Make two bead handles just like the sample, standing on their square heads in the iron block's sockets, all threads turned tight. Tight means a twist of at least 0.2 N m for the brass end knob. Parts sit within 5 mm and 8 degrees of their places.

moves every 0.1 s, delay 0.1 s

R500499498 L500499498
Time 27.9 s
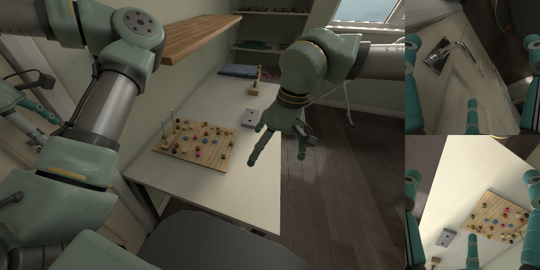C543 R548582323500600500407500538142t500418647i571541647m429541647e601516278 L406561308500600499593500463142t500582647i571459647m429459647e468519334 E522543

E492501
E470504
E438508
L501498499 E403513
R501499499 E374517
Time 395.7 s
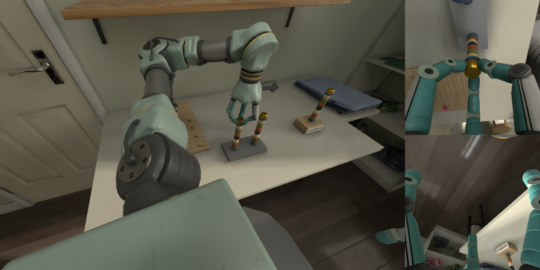C546 R601581261500600500462500593142t500418647i571541647m429541647e606515191 L534590355500600500566500425018t500517645i513490645m484493645e466544369 E567546

hold
hold
L500498498500506500500
L500498498500512500500
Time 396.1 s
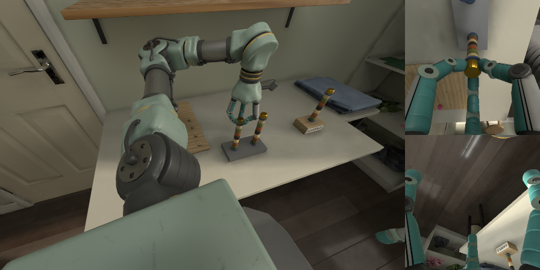C546 R601581261500600500462500593142t500418647i571541647m429541647e606515191 L534590355500600500570500428018t500517645i514491645m484492645e466544369 E567546

L499498498500517500500
L499498499501519500500
L499498499501519500500t499473482i471526472m539514470
L499498499500519500500
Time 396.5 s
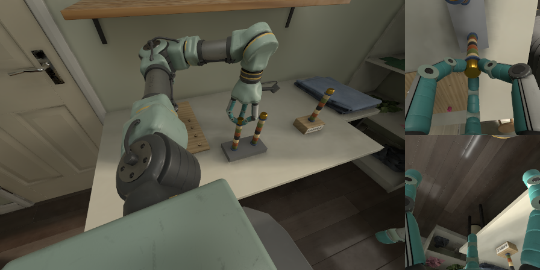C546 R601581261500600500462500593142t500418647i571541647m429541647e606515191 L534590355500600500558500419018t500517645i514490645m484493645e466544369 E567546

L499498498500516500500
L499498498500513500500
L499498499500497500500
hold
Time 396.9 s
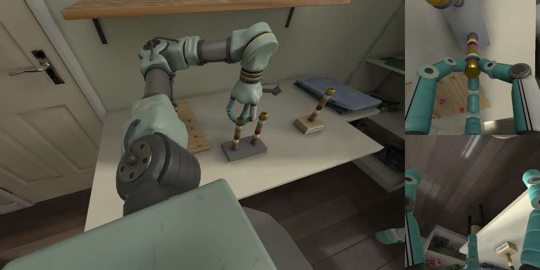C546 R601581261500600500462500593142t500418647i571541647m429541647e606515191 L534590355500600500545500411018t500517645i514490645m484493645e466544369 E567546

Lt499473483m539513470
hold
hold
L500498499500505500500
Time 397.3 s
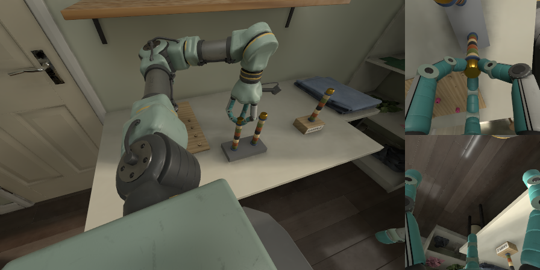C546 R601581261500600500462500593142t500418647i571541647m429541647e606515191 L534590355500600500551500414018t500517645i515491645m485492645e466544369 E567546

L500498499500509500500
L500498498501509500500
hold
L499498498
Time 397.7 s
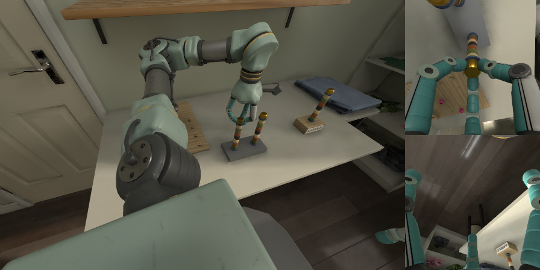C546 R601581261500600500462500593142t500418647i571541647m429541647e606515191 L534590355500600500545500411018t500517645i514491645m484492645e466544369 E567546

L499498499500502500500
hold
hold
Lt499473483i471527472m539513470
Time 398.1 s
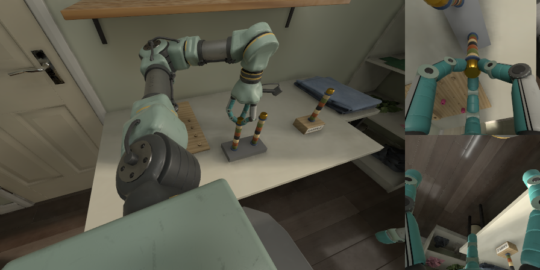C546 R601581261500600500462500593142t500418647i571541647m429541647e606515191 L534590355500600500545500410018t500517645i514491645m484492645e466544369 E567546

L499498498500502500500
L499498498500504500500
L499498498500506500500
hold
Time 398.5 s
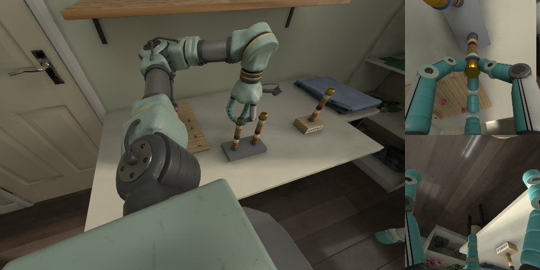C546 R601581261500600500462500593142t500418647i571541647m429541647e606515191 L534590355500600500543500410018t500517645i514491645m484492645e466544369 E567546

hold
hold
hold
L499498499500504500500t499473483m540512470
L499498499500506500500t499473483
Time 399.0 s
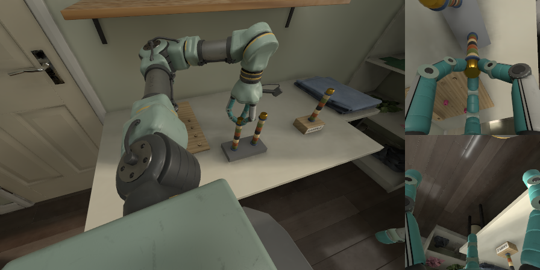C546 R601581261500600500462500593142t500418647i571541647m429541647e606515191 L534590355500600500541500409018t500517645i514491645m484492645e466544369 E567546

Lt499473483
Lt499473483
Lt499473483
Lt499473483
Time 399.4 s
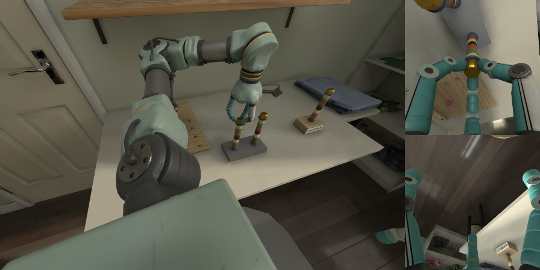C546 R601581261500600500462500593142t500418647i571541647m429541647e606515191 L534590355500600500537500407018t500517645i515491645m485492645e466544369 E567546

Lt499473483
Lt499473483i471527472
Lt499473483
L500498499500503500500t499473483
L500498499500505500500t499473483
Lt499473483
Lt499473483i471528472
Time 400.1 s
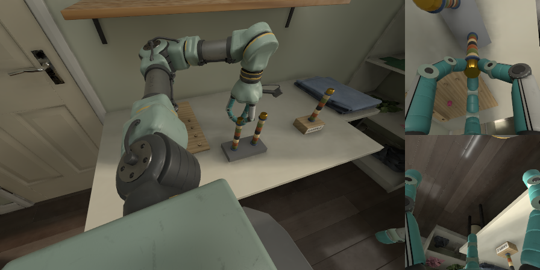C546 R601581261500600500462500593142t500418647i571541647m429541647e606515191 L534590355500600500535500406018t500517645i515491645m485492645e466544369 E567546

Lt499473483
Lt499473483
Lt499473483i471528471m540512469
Lt499473483
Lt499479488i474520479m532513477
L499498498t500493497i491509495m512503495
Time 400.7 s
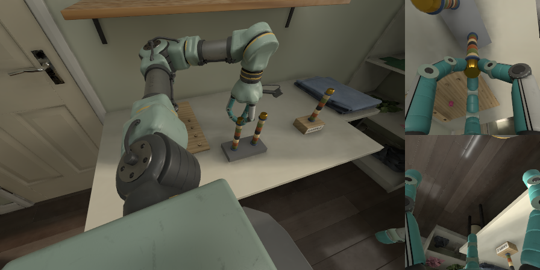C546 R601581261500600500462500593142t500418647i571541647m429541647e606515191 L534590355500600500534500406018t500517645i515491645m485492645e466544369 E567546

Lt500501500i501500500m500499500
Lt500502500i502500500m499498500
Lt500503500i503499500m499497500
L499499499
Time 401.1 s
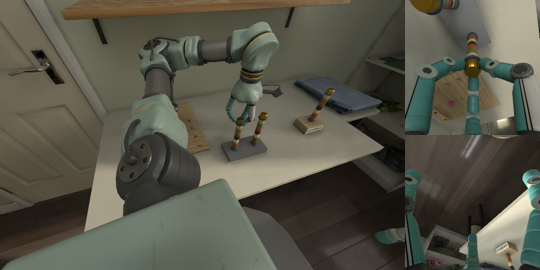C546 R601581261500600500462500593142t500418647i571541647m429541647e606515191 L534590355500600500533500406024t500520645i517489646m482491646e466544369 E567546

hold
Li502500500m498499500
L499497499t500501500i502500500m498499500
L499488499t500502501i502499501
L500478498501500499500t500502501i502499501
L500471498t500502501m499499501
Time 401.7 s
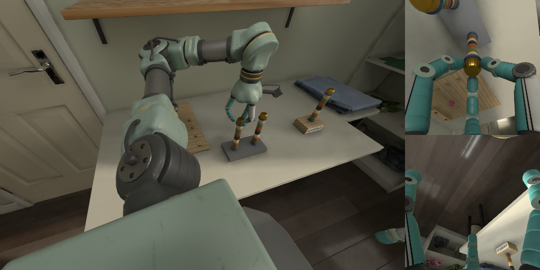C546 R601581261500600500462500593142t500418647i571541647m429541647e606515191 L534589355500600500533500406028t500522646i519489646m480489646e466544369 E567546

L500470498
L499477498i501500500m499499500
L499486499
hold
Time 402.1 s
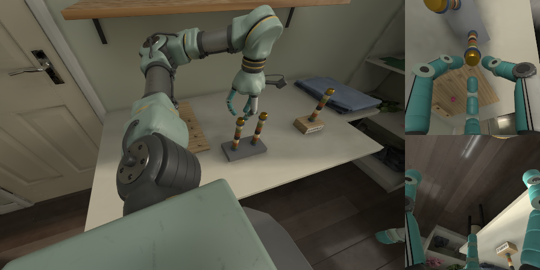C546 R601581261500600500462500593142t500418647i571541647m429541647e606515191 L534581355501600500533500406032t500524647i521488647m479488647e467541369 E567546

hold
hold
hold
L491491497t500509500i507496500m493496500
L480485495t500517500i515492500m486492500
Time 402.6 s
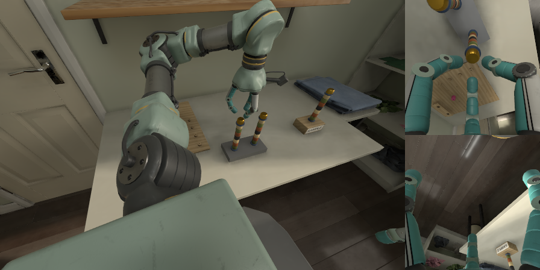C546 R601581261500600500462500593142t500418647i571541647m429541647e606515191 L534580355501600500533500406032t500524647i521488647m479488646e467541369 E567546

L461483493t500523500i521488500m479488500
L447485491t500520500i519489500m481489500
L451490491
L463494492
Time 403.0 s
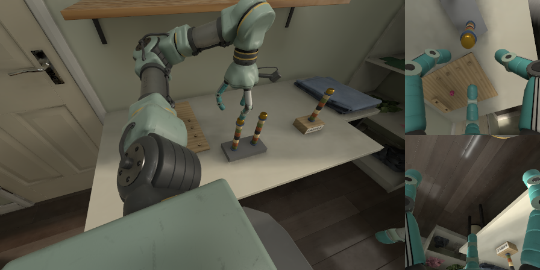C546 R601581261499600500462500593142t500418647i571541647m429541647e606515191 L525576354501600500533500406076t500547647i540477647m460477647e461543368 E567546

L477496494m498499500
L484497496
L486497497
L486498497
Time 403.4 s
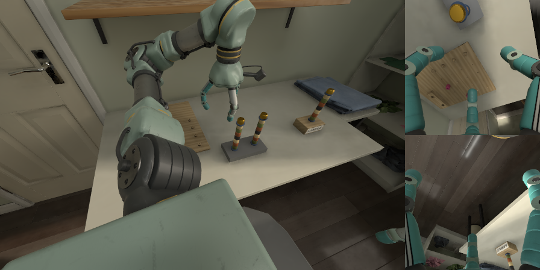C546 R602581261499600500462500593142t500418647i571541647m429541647e607515191 L515575352501600500533500405088t500552647i545474647m455474647e454548366 E567546

L486498496
L486498496
L487498496
L487498497
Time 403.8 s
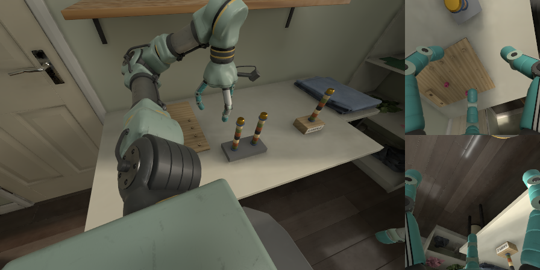C546 R602581261500600500462500593142t500418647i571541647m429541647e607515191 L511575352501600500533500405088t500552647i546474647m455474647e451551366 E567546

L487498497
Re500501502 L485497497e485495494
L479496496e479495490
L475496495e475495488
